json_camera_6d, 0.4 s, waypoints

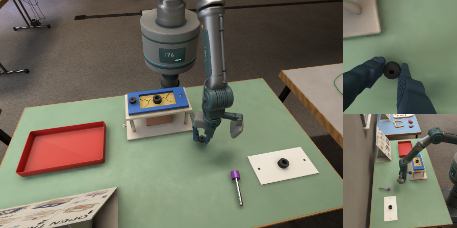R 143 107 770, -1 63 77, 98 18 -13, 28. Base. Camera 695, 1 -64 -77
{"arm": {"position": [0.143, 0.107, 0.770], "rotation": [0.219, -0.753, 0.621, 0.976, 0.175, -0.131], "gripper": 0.028}, "base": [0.000, 0.000, 0.000]}

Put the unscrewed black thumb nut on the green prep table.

{"arm": {"position": [0.144, 0.123, 0.785], "rotation": [0.286, -0.734, 0.616, 0.958, 0.222, -0.180], "gripper": 0.000}, "base": [0.000, 0.000, 0.000]}
